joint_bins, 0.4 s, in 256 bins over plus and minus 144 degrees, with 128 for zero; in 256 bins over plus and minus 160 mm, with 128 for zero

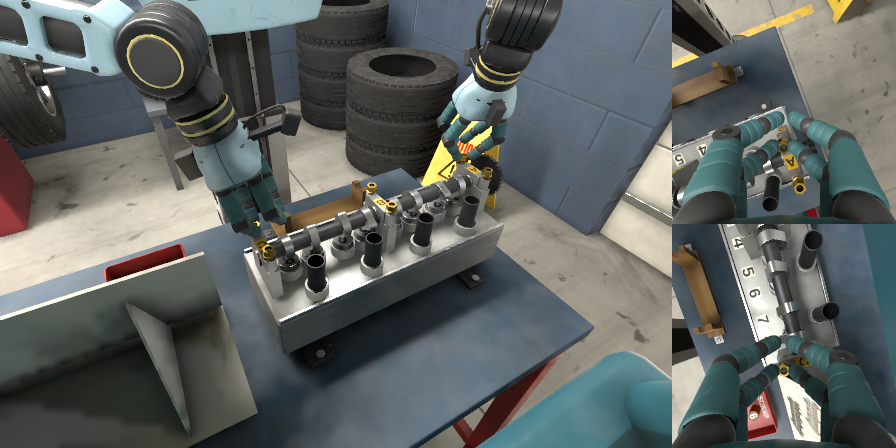R joints 92 50 -108 116 -94 58 -98, 428 -108 194, 8 27 -96, 96 -27 0, 3, tips 19 -10 129, 19 9 129, -19 12 131, -19 -13 131. L joints 78 52 -90 102 -91 98 118, 409 249 193, -28 12 -95, 37 93 0, 2, tips 19 11 130, 19 -7 129, -19 -13 130, -19 12 131. Torso joints 802. Base. Camera 796 -202 509, -66 36 -66, 48 88 0

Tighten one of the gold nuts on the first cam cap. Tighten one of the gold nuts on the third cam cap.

127 124 129 131 114 138 182 0 128 129 127 128 126 127 128 126 127 128 130 127 132 123 120 133 116 132 98 0 128 130 128 128 127 129 128 126 129 128 129 129 129 128 128 128
